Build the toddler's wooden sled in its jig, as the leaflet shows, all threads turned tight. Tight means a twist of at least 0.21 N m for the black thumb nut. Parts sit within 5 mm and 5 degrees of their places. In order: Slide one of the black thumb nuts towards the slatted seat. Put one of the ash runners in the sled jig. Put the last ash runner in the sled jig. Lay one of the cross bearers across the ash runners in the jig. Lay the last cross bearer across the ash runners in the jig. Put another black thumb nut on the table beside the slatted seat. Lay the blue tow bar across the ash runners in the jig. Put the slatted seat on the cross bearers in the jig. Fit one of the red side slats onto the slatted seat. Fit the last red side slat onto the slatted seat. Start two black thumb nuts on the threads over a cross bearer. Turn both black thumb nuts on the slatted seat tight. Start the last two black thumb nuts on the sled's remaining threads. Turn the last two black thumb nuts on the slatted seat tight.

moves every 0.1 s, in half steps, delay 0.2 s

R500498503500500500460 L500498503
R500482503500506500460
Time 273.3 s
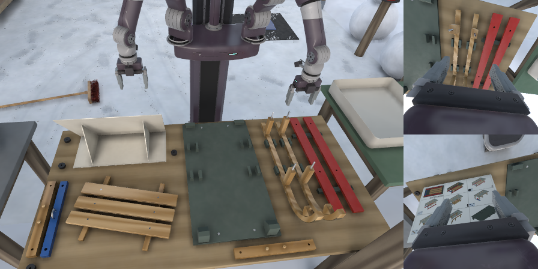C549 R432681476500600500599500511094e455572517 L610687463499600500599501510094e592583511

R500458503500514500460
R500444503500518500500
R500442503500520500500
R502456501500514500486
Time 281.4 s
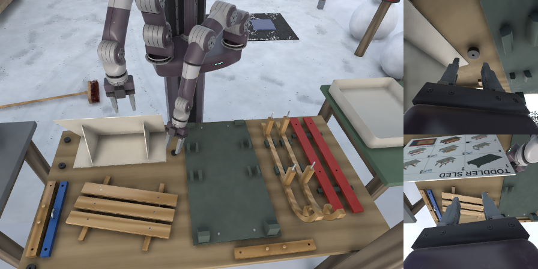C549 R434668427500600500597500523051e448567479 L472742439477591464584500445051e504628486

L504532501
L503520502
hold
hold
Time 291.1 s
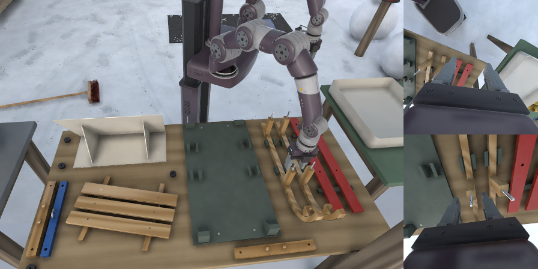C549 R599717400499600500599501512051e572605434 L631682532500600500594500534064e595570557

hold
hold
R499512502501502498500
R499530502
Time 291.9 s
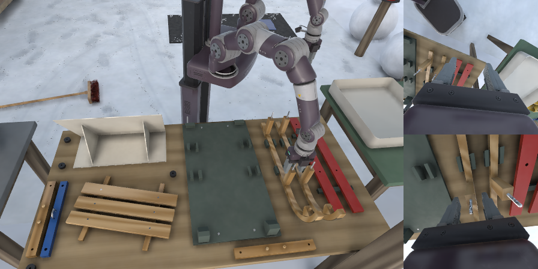C549 R599725400500600501599500512051e573612432 L631682532500600500594500534064e595570557

R498510503
hold
R499498502
R499498502500500500460
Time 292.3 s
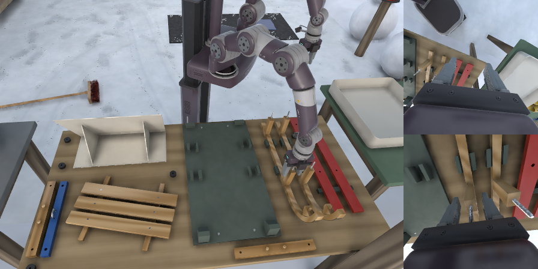C549 R599728400500600500599500512051e574614432 L631682532500600500594500534064e595570557

R499498502500500500460
R499498502498500499460
R498500503500500500479
R499496502
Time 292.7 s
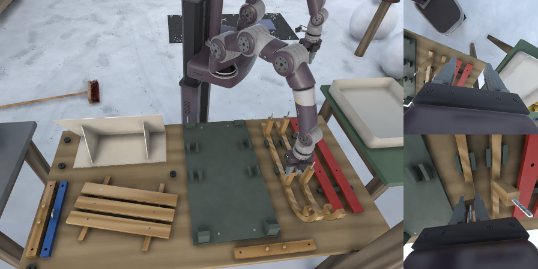C549 R599728400500600500599500512021e574614432 L631682532500600500594500534064e595570557

R499476502
R499450502
R498418503
R490402503
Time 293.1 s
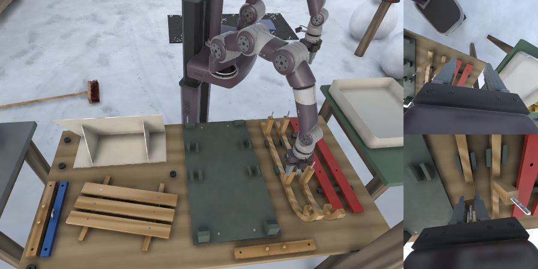C549 R599723399500600500599500512022e573610433 L632682532500600500594500534064e595570557

R458418495
R425450489
R402482486
R396504483
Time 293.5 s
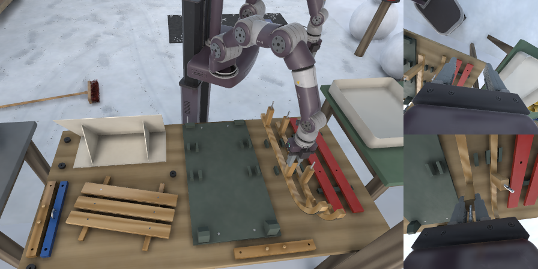C549 R591708398500600500599500512022e565597435 L631682532500600500594500534064e595570557

R392510485502500501500
R393506486
R392500488
R393496486
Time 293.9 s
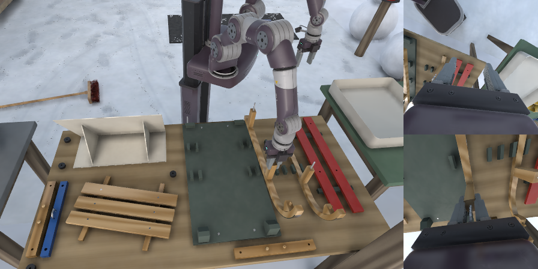C549 R569710394501600499599499513022e553595431 L631682532500600500594500534064e595570557

R392492485
R392490485
R392490488
R391494490
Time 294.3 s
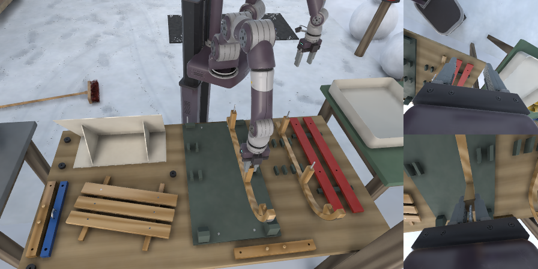C549 R549709391501600500599499513022e543594429 L631682532500600500594500534064e595570557

R392498491
R391502492
R393508496
R396512499
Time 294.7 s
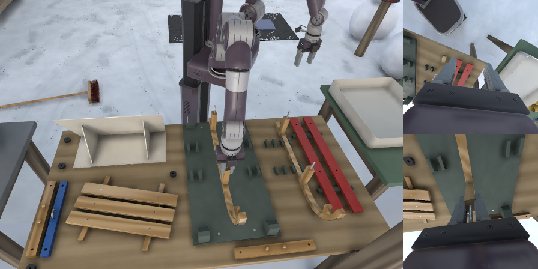C549 R524710388501600500599499513022e525594427 L631682532500600500594500534064e595570557

R409514499
R428514501
R455512502
R479512501
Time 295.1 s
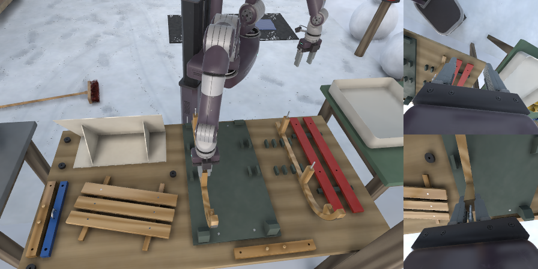C549 R505713387501600500599499512022e513598426 L631682532500600500594500534064e595570557

hold
hold
R500496503
hold
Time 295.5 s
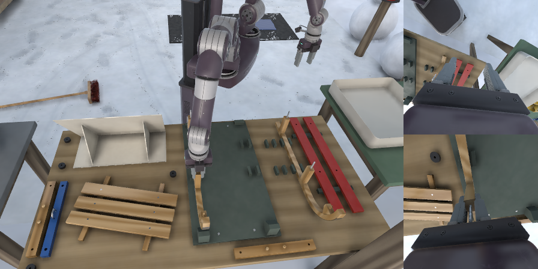C549 R502715387500600500599500512022e511600425 L631682532500600500594500534064e595570557

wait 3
R502494504
hold
hold
R499496504
